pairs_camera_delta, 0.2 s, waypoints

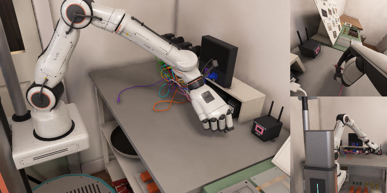R 296 124 969, 33 75 57, 35 46 -81, 0, tips 25 54 155, 26 78 157, 9 64 89, -14 61 80, -31 59 72. Base. Camera 1504, -1 -86 -51

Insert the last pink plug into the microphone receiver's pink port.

position x=+5 y=+2 z=-4 rotation rx=+0.0 ry=-0.1 rz=-0.1 grip=+1 thumb thumb_x=+4 thumb_y=+30 thumb_z=-19 index index_x=+7 index_y=-28 index_z=-21 middle middle_x=+0 middle_y=+0 middle_z=+0 ring ring_x=-1 ring_y=+0 ring_z=+0 little little_x=+1 little_y=-1 little_z=+1 | base forward=+0 left=+0 turn_left=+0.0
